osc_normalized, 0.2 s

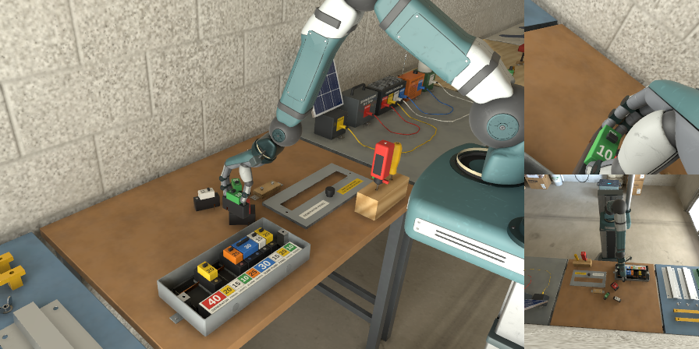R 595 119 955, 1 17 -99, 100 -4 1, 39, tips 15 19 124, 22 73 125, 4 74 125. Base. Camera -67 855 1588, 53 -68 -50, -78 -62 2

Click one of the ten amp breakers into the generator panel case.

[-0.286, -0.113, 0.050, -0.008, -0.009, -0.034, 0.50, 0.000, 0.000, 0.000, 0.000, 0.000, 0.000, 0.000, 0.000, 0.000, 0.000, 0.000, 0.000]
